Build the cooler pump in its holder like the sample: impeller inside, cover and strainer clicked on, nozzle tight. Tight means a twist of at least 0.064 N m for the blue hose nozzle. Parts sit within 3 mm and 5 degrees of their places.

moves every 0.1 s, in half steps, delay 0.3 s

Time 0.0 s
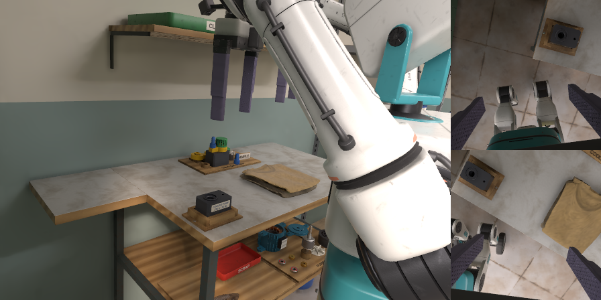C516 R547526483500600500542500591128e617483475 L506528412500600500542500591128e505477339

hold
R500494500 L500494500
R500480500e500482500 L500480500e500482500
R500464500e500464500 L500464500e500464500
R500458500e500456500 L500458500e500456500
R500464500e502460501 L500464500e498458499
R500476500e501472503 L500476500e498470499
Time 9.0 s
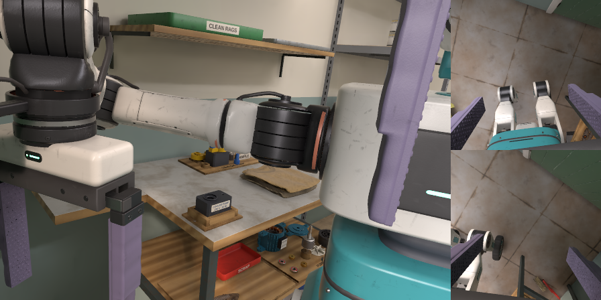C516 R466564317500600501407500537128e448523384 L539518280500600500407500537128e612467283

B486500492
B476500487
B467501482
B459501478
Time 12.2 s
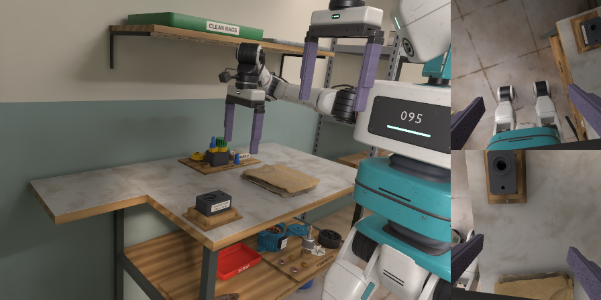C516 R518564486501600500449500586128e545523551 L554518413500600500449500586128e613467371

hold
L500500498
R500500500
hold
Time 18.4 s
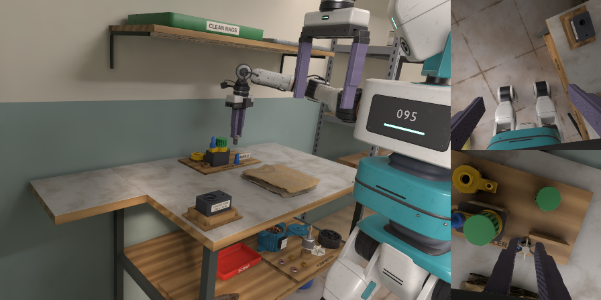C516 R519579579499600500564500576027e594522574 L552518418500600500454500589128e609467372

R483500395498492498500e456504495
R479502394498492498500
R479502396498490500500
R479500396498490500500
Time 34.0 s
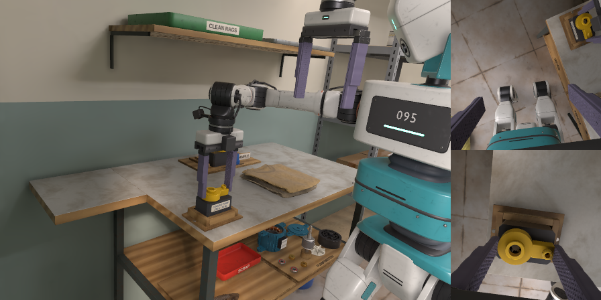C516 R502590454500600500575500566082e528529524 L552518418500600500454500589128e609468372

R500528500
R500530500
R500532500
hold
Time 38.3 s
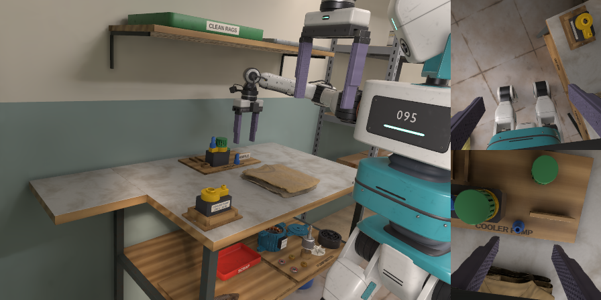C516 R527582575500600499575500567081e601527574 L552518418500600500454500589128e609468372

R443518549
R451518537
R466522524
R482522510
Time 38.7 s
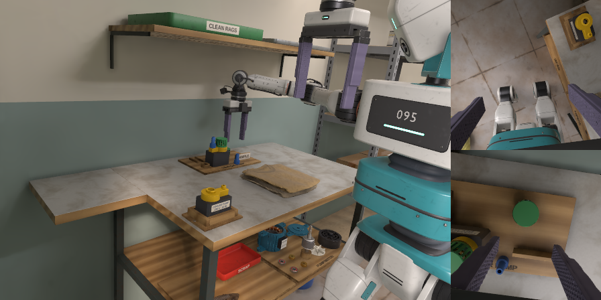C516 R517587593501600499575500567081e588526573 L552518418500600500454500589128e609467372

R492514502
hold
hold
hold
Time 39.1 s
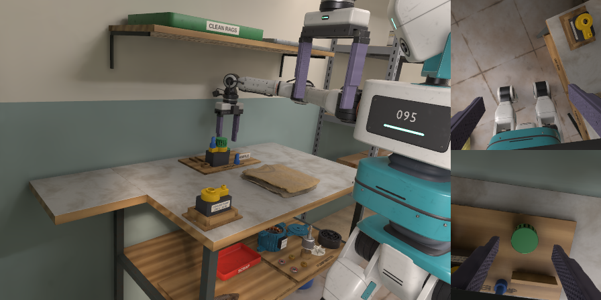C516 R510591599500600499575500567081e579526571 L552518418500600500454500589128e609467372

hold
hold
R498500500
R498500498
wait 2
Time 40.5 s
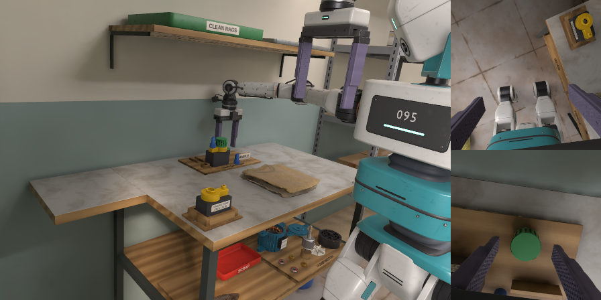C516 R509598598500600500575500567081e579526571 L552518418500600500454500589128e609467372

hold
hold
R500500500500500500460
R500500500500500500460
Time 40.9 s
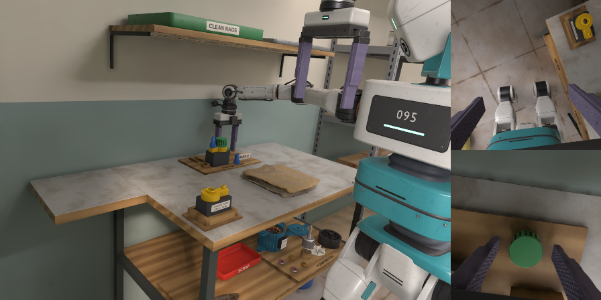C516 R509602598500600500575500567081e579526571 L552518418500600500454500589128e609467372

R500500500500500500460
R500500500500500500460
R500500500500500500460
R500500500500500500490
R500500500500500500490
R500500500500500500490
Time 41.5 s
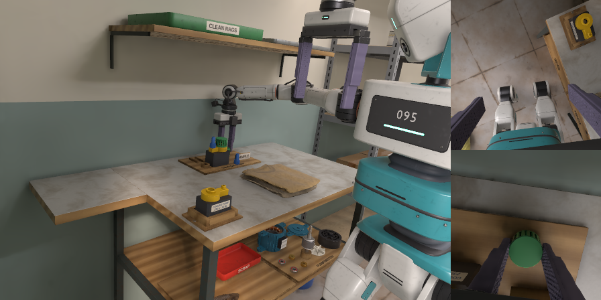C516 R509602598500600500575500567047e579526571 L552518418500600500454500589128e609467372

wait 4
R500484500
R500466500
R505450495e509502504
R511440485e517504504
R527438465
R545444445
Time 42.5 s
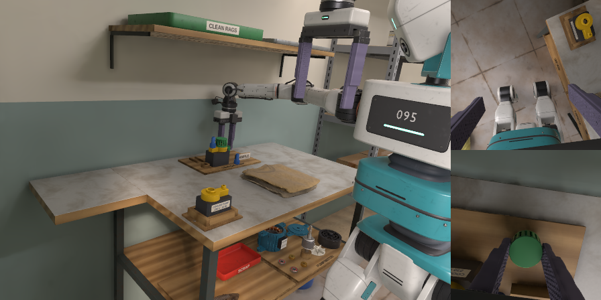C516 R509598598500600500575500567047e580526571 L552518418500600500454500589128e609467372

R554456427
R551470413e555504508
R536478404e535506502
R521484399e515504501
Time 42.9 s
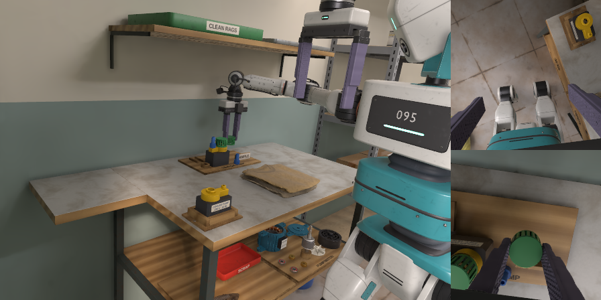C516 R515586591499600501575500567047e588526573 L552518418500600500454500589128e609467372

R506486394e492502500
R493488393e471502498
R483490393
R481490394
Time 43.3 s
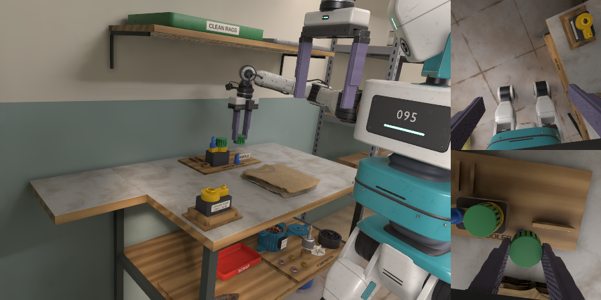C516 R523580571499600501575500567047e597526574 L552518418500600500454500589128e609467372

R479490394
R479490396
R479490396
R477490396
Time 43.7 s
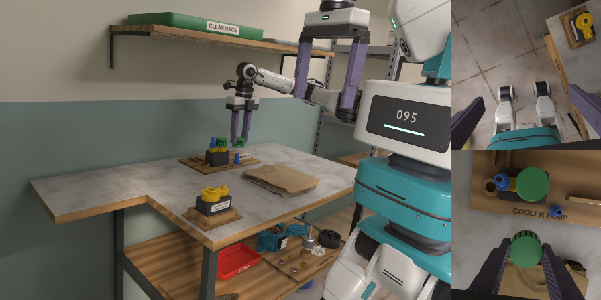C516 R520577548500600501575500567047e589526573 L552518418500600500454500589128e609467372

R477490396
R477488396
R478486398
R478488398
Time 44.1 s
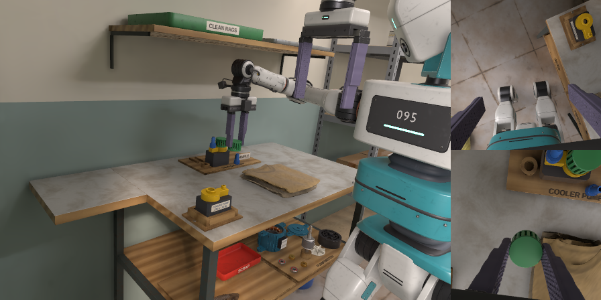C516 R515575526500600501575499567047e573525569 L552518418500600500454500589128e609467372

R478488398
R478488398e429492436
R477488396e432488431
R477488396
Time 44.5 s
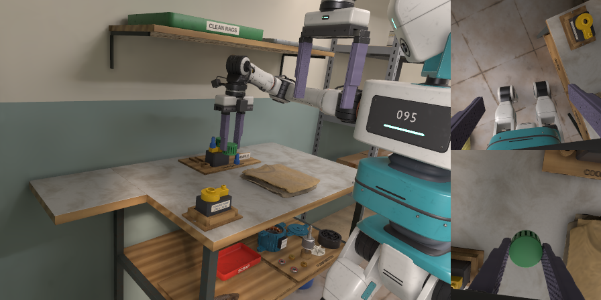C516 R510572503500600500575500567047e555525559 L552518418500600500454500589128e609467372

R478490398
R478490400
R481492406
R483494414
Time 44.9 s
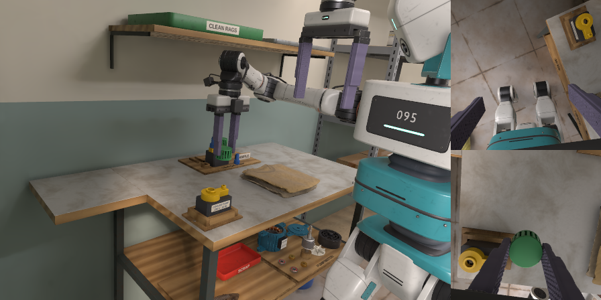C516 R506570483501600500575499567047e539523544 L552518418500600500454500589128e609468372

R484498428
R488502443
R492510463
R496516480
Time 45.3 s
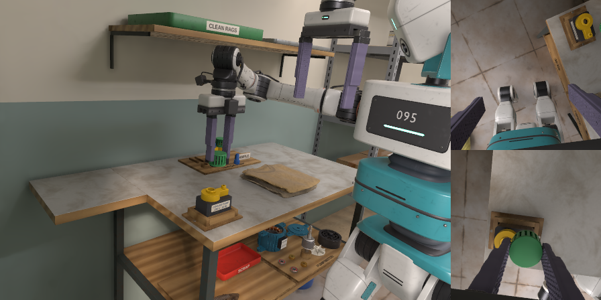C516 R501568460501600501575499567047e529522526 L552518418500600500454500589128e609467372

R499512494
hold
hold
hold
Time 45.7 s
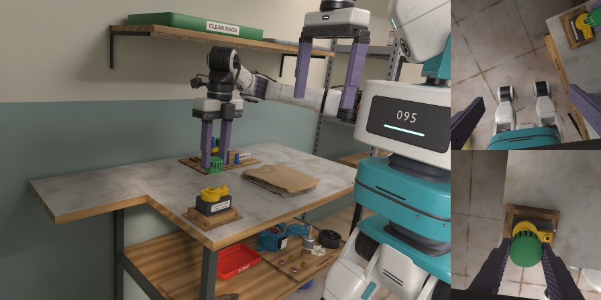C516 R499570451500600500575500567047e526522518 L552518418500600500454500589128e609468372

hold
R500514500
R500528500
R500536500
R500538500
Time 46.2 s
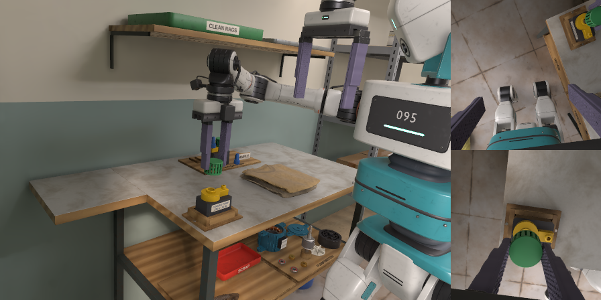C516 R499570451500600500575500567047e526522518 L552518418500600500454500589128e609468372

R500532500
R500526500
R500520498
R500514500
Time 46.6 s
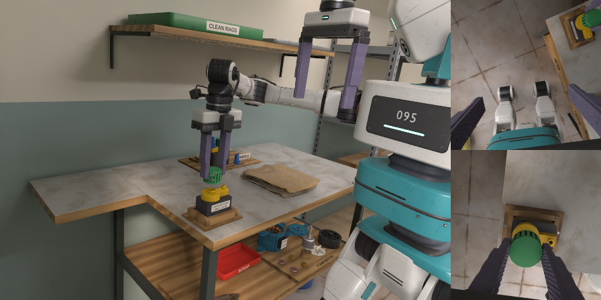C516 R499577451500600500575500567047e526525519 L552518418500600500454500589128e609468372

R500512500
R500510500
R500510500
R500510500
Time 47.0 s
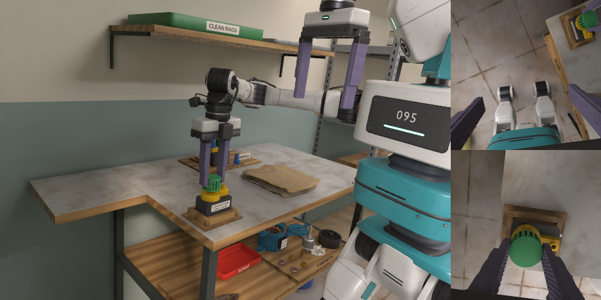C516 R499582451500600500575500567047e527527520 L552518418500600500454500589128e609468372

R500510500
hold
hold
R500508500
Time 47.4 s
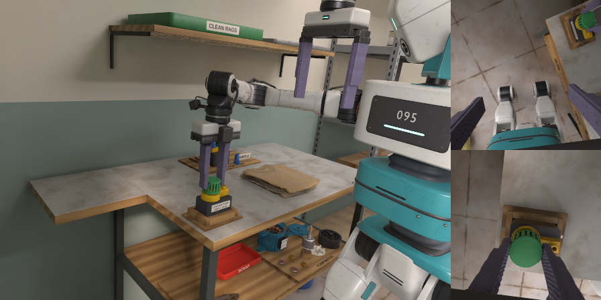C516 R499584451500600500575500567047e527528520 L552518418500600500454500589128e609468372

R500514500
R500520500
R500524500
R500528500
R500530500
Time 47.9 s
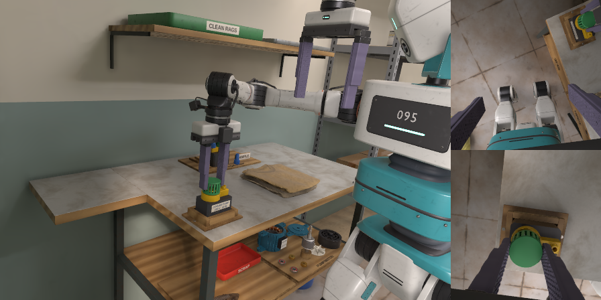C516 R499584451500600500575500567047e527528520 L552518418500600500454500589128e609467372

R500532500
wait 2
R500520500e501498504
R500510500
R500504500
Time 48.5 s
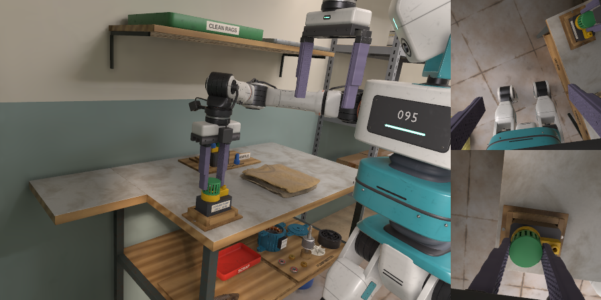C516 R499584451500600500575500567047e527528520 L552518418500600500454500589128e609467372

R500500498500498500510
hold
hold
hold
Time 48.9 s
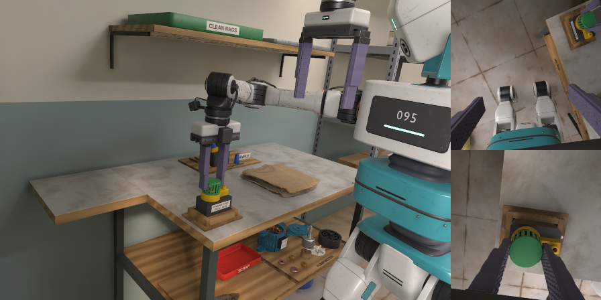C516 R499584451500600500575500567047e527527520 L552518418500600500454500589128e609468372

R500500500
hold
hold
hold
R500496500
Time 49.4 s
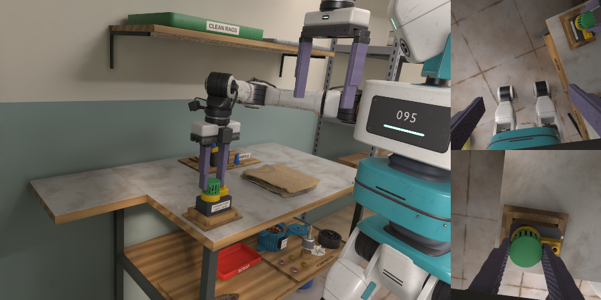C516 R499584451500600500574500567053e527527520 L552518418500600500454500589128e609468372

R500482500
R501466504
R506458525
R509460551500500500497
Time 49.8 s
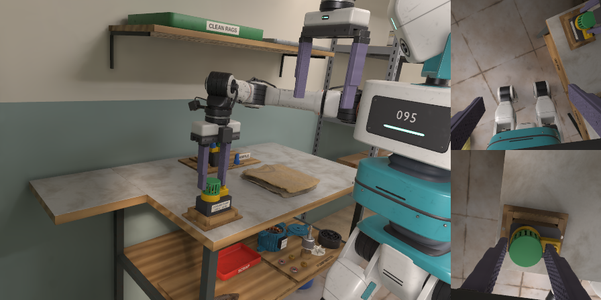C516 R499584451500600500574500567057e527527520 L552518418500600500454500589128e609468372

R515472579
R519484594
R518492602500502498494
R519498604500500498491
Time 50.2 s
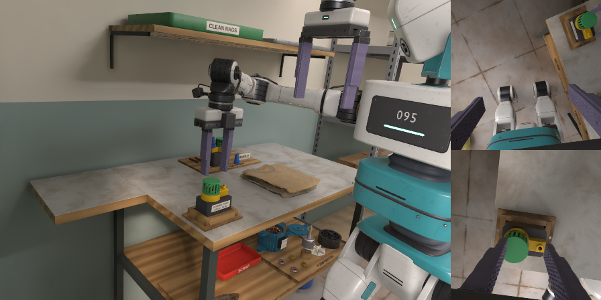C516 R500575459499600500574501567057e528524524 L552518418500600500454500589128e609468372

R521500604502500500500
R520502602502500500497
R518504602
R519504604502500498497
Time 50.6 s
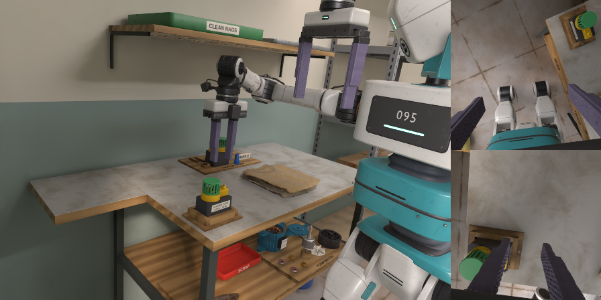C516 R505574481499600499574501567048e538525543 L552518418500600500454500589128e609468372

R521504604
R520504602
R518504602
R519504604502500500494
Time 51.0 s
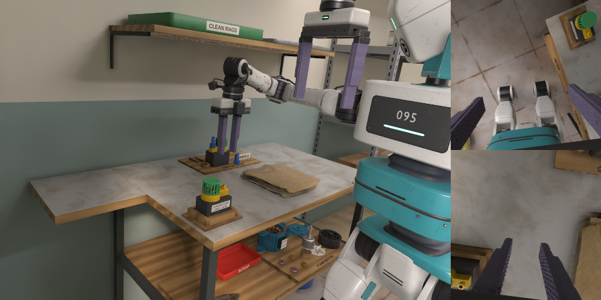C516 R509574504500600499574501567042e554525558 L552518418500600500454500589128e609468372

R519506604
R518504602e567504526
R518504602e562508519
R520506602e561506515
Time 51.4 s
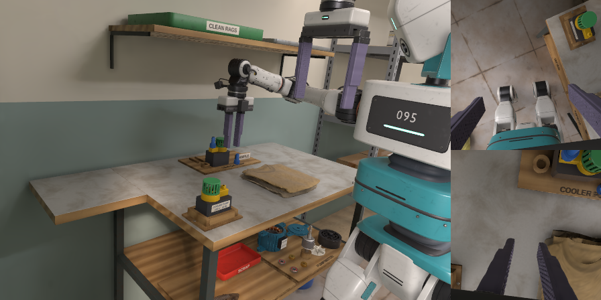C516 R513575526500600500574500567036e571525568 L552518418500600500454500589128e609468372

R520510602
R518514600500500500497
R516518593
R516524581
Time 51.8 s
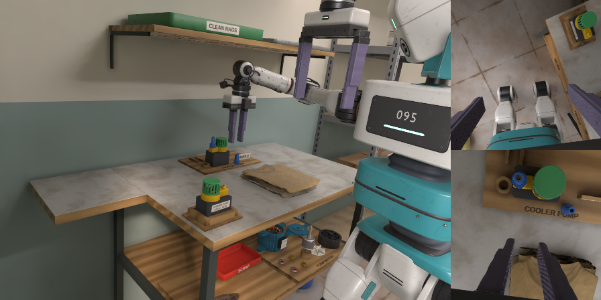C516 R518576549500600499574500567036e585526573 L552518418500600500454500589128e609467372

R511532561e521506504
R507536540
R502536518
R501530506
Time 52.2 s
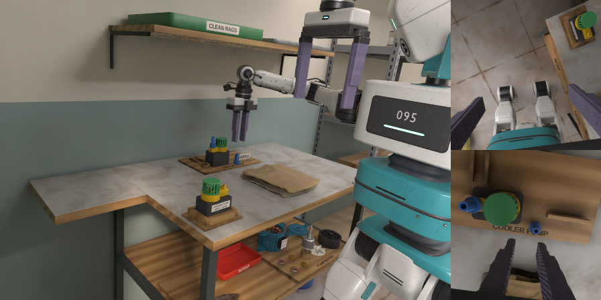C516 R522581568500600499574501567033e595525574 L552518418500600500454500589128e609468372

R500516500
hold
hold
R500512500
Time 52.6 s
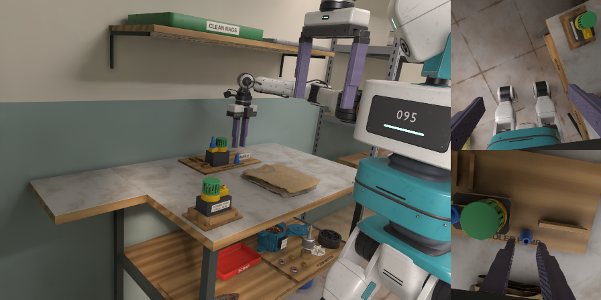C516 R522588571500600499574500567033e597526574 L552518418500600500454500589128e609467372

R500526500
R500534500
R500532500
R500526500
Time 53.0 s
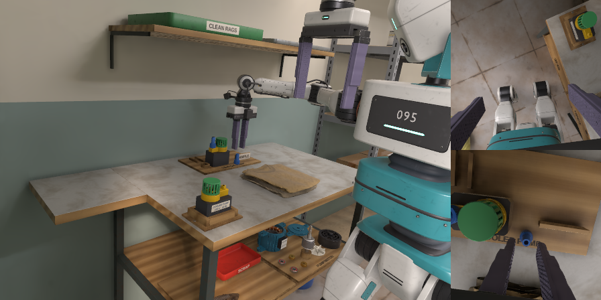C516 R522590571500600500574500567033e597526574 L552518418500600500454500589128e609467372

R500520500
hold
hold
R500500500
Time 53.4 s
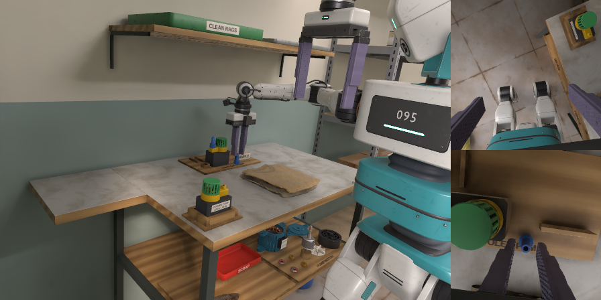C516 R522596572500600500574500567033e597526574 L552518418500600500454500589128e609467372

R500500500502502500500
hold
R500500498500500500500
R500500500500498500467
R500500500
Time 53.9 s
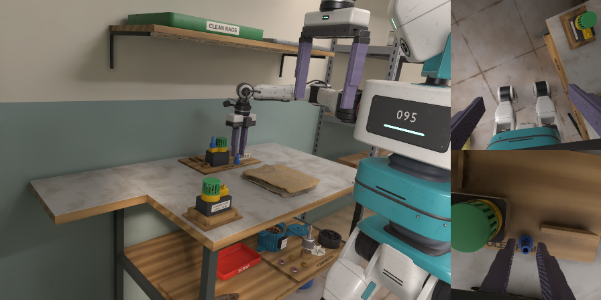C516 R522597572500600500575500567033e597526574 L552518418500600500454500589128e609467372

R500500500500500500500
Re500506502
hold
hold
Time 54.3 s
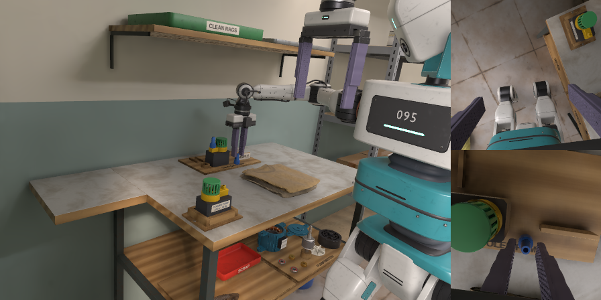C516 R522597572500600500574500567020e597526574 L552518418500600500454500589128e609467372

hold
hold
R500484500
R500464498
R499448488
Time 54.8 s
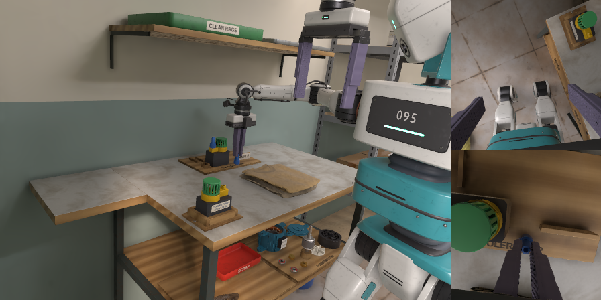C516 R522597571500600500574500567013e597527574 L552518418500600500454500589128e609468372

R496440472
R492444442500498500500e477500499
R490454416500496498500e469506497
R486462401500494500500e458502495
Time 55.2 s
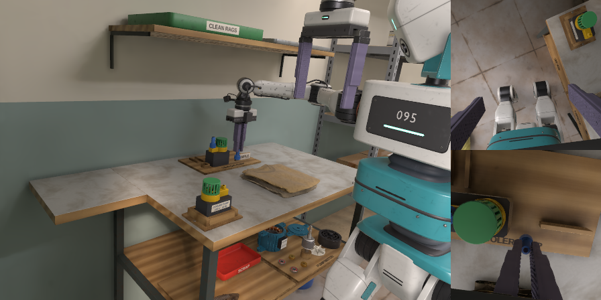C516 R522590570500600500574500567013e597526574 L552518418500600500454500589128e609468372

R487468394e451500492
R487472392498496498500e442500488
R487476392498494498500
R487478392498494500500
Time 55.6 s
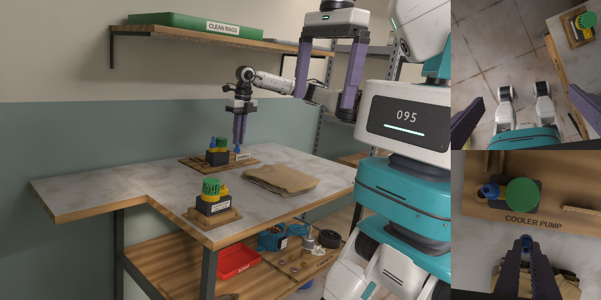C516 R520580554500600501572500569013e591526574 L552518418500600500454500589128e609467372

R487478392498496500500
R487478392498496498500
R485480393500494500500
R487480392500494500500
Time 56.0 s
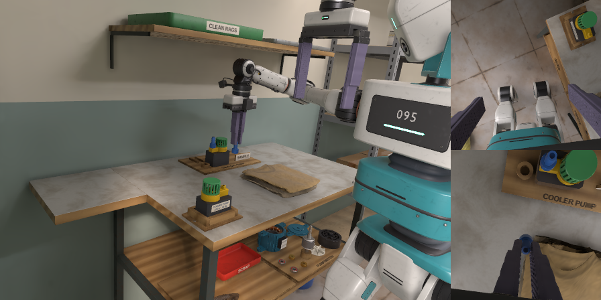C516 R517575533500600501570500571013e577525571 L552518418500600500454500589128e609467372

R487478392498496500500
R487478392498496500500
R484478391498494500500
R484480391498494500500e428488422
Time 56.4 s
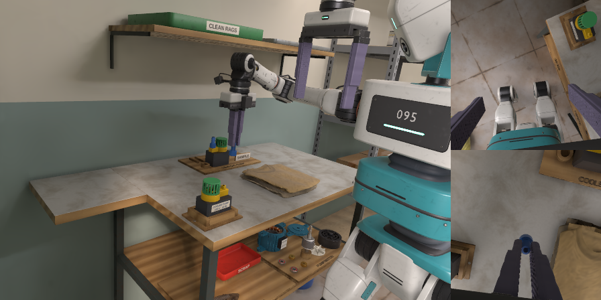C516 R514570510500600501567499574013e558525562 L552518418500600500454500589128e609467372

R487482394500496500500e438480421
R488484398498496500500e448476423
R488488406498496500500e460474431
R490500424498496502500
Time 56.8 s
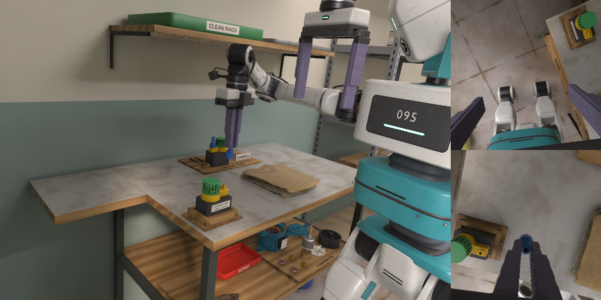C516 R510565483501600500564499577013e541523546 L552518418500600500454500589128e609467372

R492510442
R495522468
R500528490
R500518500
